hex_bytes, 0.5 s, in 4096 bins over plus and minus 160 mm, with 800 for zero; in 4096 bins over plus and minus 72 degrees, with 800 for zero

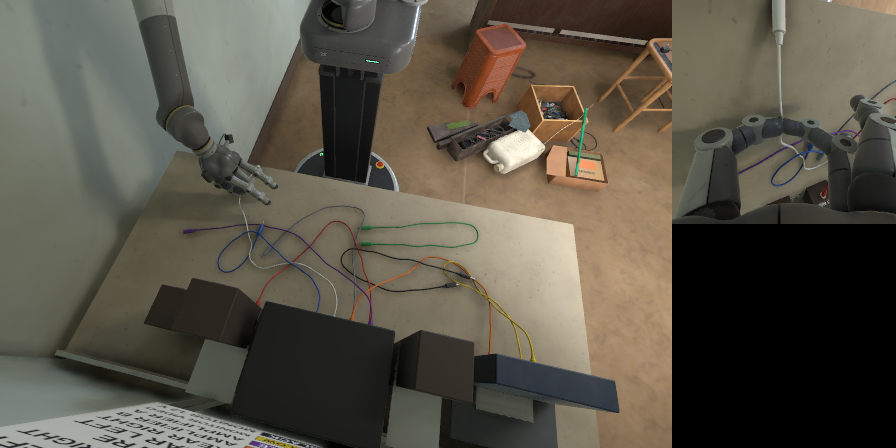R -288 827 508, 33 93 -17, 91 -36 -21, 0, tips 0 -12 158, 30 95 176, 0 6 160, -30 94 176. Base. Camera 863, 0 90 43, 100 0 0

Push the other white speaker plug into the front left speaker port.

6395ED793800800800FFF800800800800800800800800800800800800800800800
